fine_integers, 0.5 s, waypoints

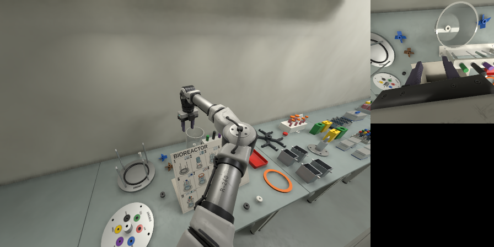R 820 -254 250, -1 0 -100, 17 -99 0, 50. Base. Camera 253 -30 695, 78 -28 -56, -34 -94 0
81977,-25400,25041,31291,2644,-117,4966,0,0,0

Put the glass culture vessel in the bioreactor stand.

84677,-28403,20111,29219,11522,-134,4966,-4,9,2
